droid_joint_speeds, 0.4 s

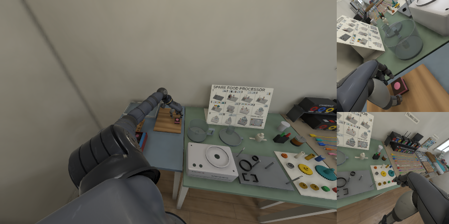R joints 82 41 -60 113 -121 100 -120, 542 -155 352, 0 0 -100, 100 0 0, 96, tips 15 -12 123, 21 106 124, 4 106 125, -13 107 122, -28 104 102. L joints 18 52 4 66 80 -78 -64, 505 527 71, 0 0 -100, -75 66 0, 28, tips 14 -17 125, 15 -77 125, 6 -43 74, -10 -40 66, -21 -39 59. Torso joints 761. Base. Head 54 41. Camera 100 68 660, 44 61 -66, 81 -59 0

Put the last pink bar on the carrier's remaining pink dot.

[0.00, 0.00, 0.00, 0.00, 0.00, 0.00, 0.00, 0.00, 0.000, 0.000, 0.000, 0.000, 0.000, 0.000, 0.000, 0.000, 0.000, 0.000, 0.000, 0.000, 0.000, 0.000, 0.000, 0.10, -0.04, -0.07, -0.08, -0.05, 0.02, -0.01, 0.71, 0.000, 0.000, 0.000, 0.000, 0.000, 0.000, 0.000, 0.000, 0.000, 0.000, 0.000, 0.000, 0.000, 0.000, 0.000, 0.000, 0.000, 0.000, 0.000, 0.00, 0.00]
